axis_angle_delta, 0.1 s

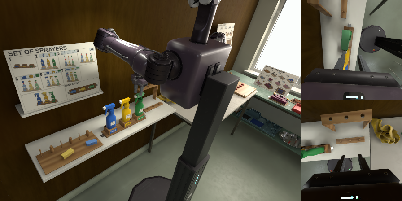R 413 -300 1053, 18 0 -98, -1 -100 0, 40. L 404 -17 1069, -1 -3 -100, -100 -2 1, 40. Base. Camera -351 731 1691, 55 -65 -53, -70 -70 13

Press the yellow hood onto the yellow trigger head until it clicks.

right position: 0.0 0.0 0.0; rotation: -1.00 0.03 0.06 0.1
left position: -1.8 5.0 -0.5; rotation: -0.55 0.06 0.84 1.8; gripper: 4.3
base: 0.0 0.0 0.0
